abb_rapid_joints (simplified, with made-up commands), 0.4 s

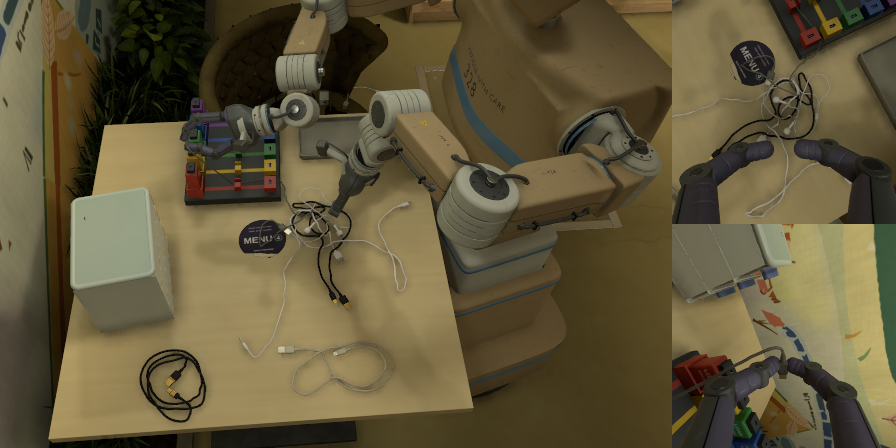R joints 83 15 -87 80 -40 -78 148, 661 -170 183, 92 -26 -30, 18 -39 90, 4, tips 0 -11 146, 0 9 145. L joints 107 12 -92 101 -73 1 -129, 418 34 141, 22 -26 -94, -65 -76 6, 18, tips 0 17 130, 0 -17 131. Torso joints 396. Base. Camera 685 729 1124, -20 -53 -82, -94 34 1
T_ROB_R: MoveAbsJ [83.3,14.8,-86.9,80.1,-40.2,-78.3,148.2], v10, fine, tool0;
T_ROB_R: g_MoveTo 3.5;
T_ROB_R: Set_thumb [0.0,-11.3,145.6];
T_ROB_R: Set_index [0.0,8.8,145.4];
T_ROB_L: MoveAbsJ [107.3,11.7,-91.6,100.9,-73.4,0.7,-128.7], v10, fine, tool0;
T_ROB_L: g_MoveTo 17.9;
T_ROB_L: Set_thumb [0.0,17.4,129.9];
T_ROB_L: Set_index [0.0,-17.1,130.8];
Set_torso [396.4];
Set_base [0.0,0.0,0.0];

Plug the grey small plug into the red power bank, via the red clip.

T_ROB_R: MoveAbsJ [77.1,18.0,-90.1,83.1,-0.4,-79.6,149.5], v80, fine, tool0;
T_ROB_R: g_MoveTo 0.0;
T_ROB_R: Set_thumb [0.0,26.4,119.5];
T_ROB_R: Set_index [0.0,-39.5,100.0];
T_ROB_L: MoveAbsJ [107.1,11.6,-91.8,100.9,-73.3,0.6,-128.8], v10, fine, tool0;
T_ROB_L: g_MoveTo 17.8;
T_ROB_L: Set_thumb [0.0,17.1,129.6];
T_ROB_L: Set_index [0.0,-17.0,130.5];
Set_torso [397.8];
Set_base [0.0,-0.1,0.0];
